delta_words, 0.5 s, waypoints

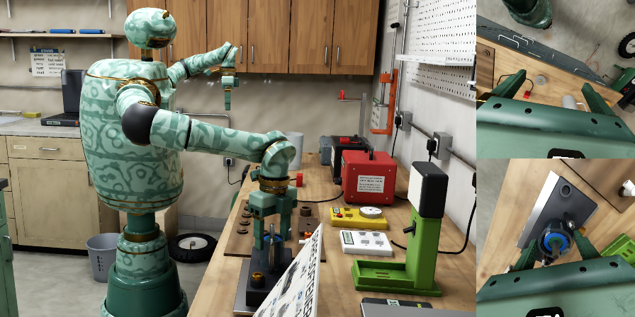R 83 429 951, 0 100 0, 77 0 64, 69. L -41 232 1829, 0 100 0, -4 0 100, 110. Base. Camera 542, 0 24 97, 100 -1 0

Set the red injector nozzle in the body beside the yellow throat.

R left 1 up 75 away 32 ccw 13 close 13 L right 0 B500500500
